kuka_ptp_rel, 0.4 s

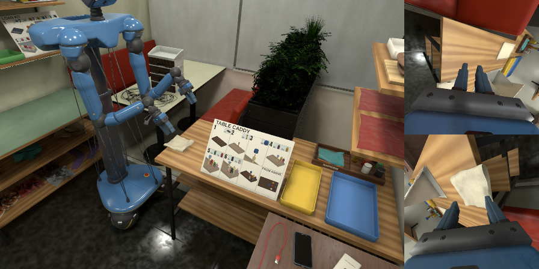R joints -39 -1 117 -23 -81 -44, 484 0 79, 66 4 -75, -74 21 -64, 60. L joints 10 2 137 7 -100 -93, 501 263 184, 63 -1 -78, 78 6 63, 20. Torso joints 721. Base. Camera 1252 -1013 915, -39 73 -56, 88 48 2

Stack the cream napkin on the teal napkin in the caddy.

R: PTP_REL {A1 1.18, A2 -3.65, A3 1.49, A4 3.82, A5 4.95, A6 -15.68}
L: PTP_REL {A1 0.08, A2 0.77, A3 -0.28, A4 -0.18, A5 -0.87, A6 -2.51}
